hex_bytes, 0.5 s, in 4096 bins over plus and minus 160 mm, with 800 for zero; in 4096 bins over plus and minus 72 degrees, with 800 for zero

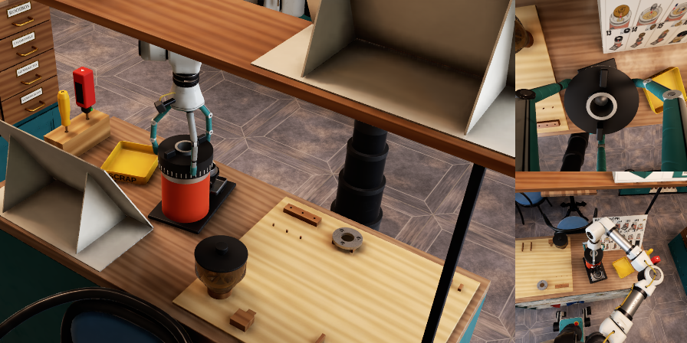R -115 973 1413, 0 100 0, -33 0 94, 126, tips 0 -69 199, 60 36 199, -60 36 200. Base. Camera 1991, 4 58 81, 100 -6 0

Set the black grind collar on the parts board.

7FC8077F98017FE17D5D380080D8007F37F480180D7F67F4800800800
